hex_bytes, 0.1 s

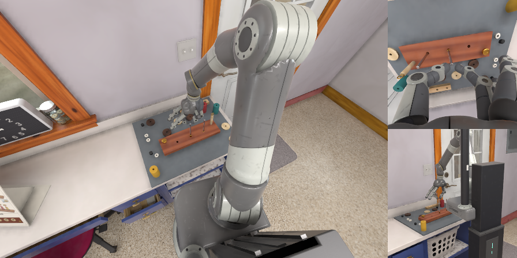R -21 681 522, -10 99 -3, -96 -11 -25, 9, tips 0 -17 175, 30 109 169, 0 16 178, -30 111 168. Base. Head -15 56. Camera 1662, 0 82 57, 100 0 0

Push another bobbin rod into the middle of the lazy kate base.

800800800800800800FA680081E8048008397CF8007D98038008237E6800800800800800
